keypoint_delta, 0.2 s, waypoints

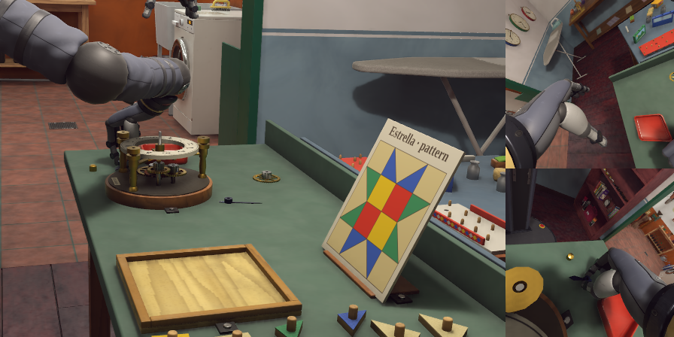R -252 414 1445, -4 100 4, -86 -6 51, 1, tips 17 35 124, 17 58 126, 7 45 63, -10 42 56, -22 42 51. L -176 120 1621, 0 100 0, -83 0 -56, 96, tips 15 12 123, 21 -106 124, 4 -106 125, -13 -107 122, -28 -104 102. Base. Camera 1230, 1 28 96, 100 -5 0

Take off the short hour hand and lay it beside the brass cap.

R500502499496500502504501498t500498500i500500500m500499501r500500500l500500500 L500500500 B500500500
